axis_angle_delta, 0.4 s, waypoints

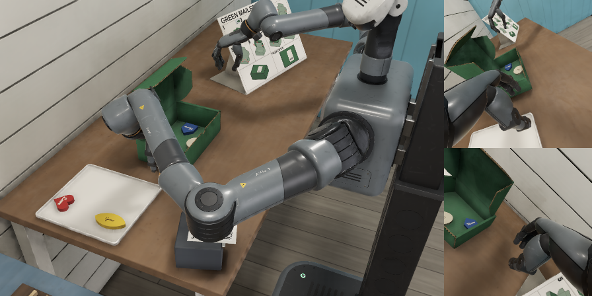R 542 -301 956, 6 2 -100, 98 18 6, 31, tips 17 23 123, 26 70 124, 6 71 125, -15 71 121. L 540 178 900, -14 1 -99, -16 99 3, 64, tips 17 -6 124, 27 -87 125, 6 -87 125, -16 -87 121. Base. Camera -11 1026 1682, 32 -74 -60, -92 -40 1

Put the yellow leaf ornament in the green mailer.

right position: 0.0 0.0 0.0; gripper: 3.2; thumb: -0.1 0.1 0.0; index: 0.0 0.0 0.0; middle: 0.0 0.0 0.0; ring: 0.0 0.0 0.0
left position: 6.2 13.2 -0.6; rotation: 0.02 -0.91 -0.41 6.8; gripper: 6.5; thumb: 0.0 0.1 0.0; index: 0.0 0.0 0.0; middle: 0.0 0.0 0.0; ring: 0.0 0.0 0.0
base: 0.0 0.0 0.0
